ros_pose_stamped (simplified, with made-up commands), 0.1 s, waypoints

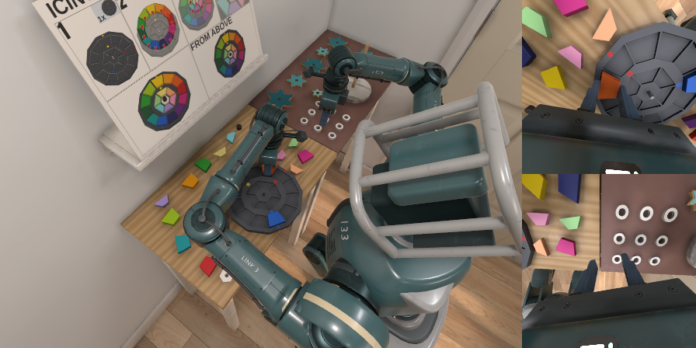R 354 -321 97, 1 1 -100, 28 -96 0, 43. L 404 -87 48, 0 -1 -100, -48 88 -1, 32. Base. Camera 124 359 819, 31 -45 -84, -80 -59 2
right_pose: {position: {x: 0.3537, y: -0.3207, z: 0.0971}, orientation: {x: -0.990, y: -0.143, z: -0.004, w: 0.003}}
right_gripper: {position: 0.0433}
left_pose: {position: {x: 0.4043, y: -0.0867, z: 0.0482}, orientation: {x: -0.245, y: 0.969, z: -0.003, w: 0.000}}
left_gripper: {position: 0.0323}
base: {forward: 0.0000, left: 0.0000, turn_left: 0.000}

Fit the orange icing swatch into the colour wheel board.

right_pose: {position: {x: 0.3537, y: -0.3210, z: 0.0968}, orientation: {x: -0.989, y: -0.146, z: -0.005, w: 0.001}}
left_pose: {position: {x: 0.4067, y: -0.0860, z: 0.0370}, orientation: {x: -0.247, y: 0.969, z: -0.004, w: 0.000}}
left_gripper: {position: 0.0302}
base: {forward: 0.0007, left: 0.0005, turn_left: 0.000}
